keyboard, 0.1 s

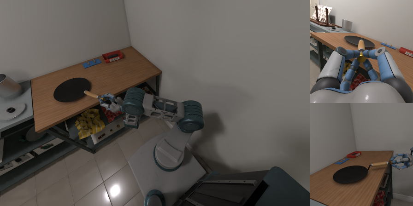R -361 610 471, -91 1 42, 37 50 78, 19, tips 0 -18 156, 19 0 157, 0 19 156, -19 0 156. Base. Camera 662, 0 81 59, 100 0 0

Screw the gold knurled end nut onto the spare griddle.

> x15
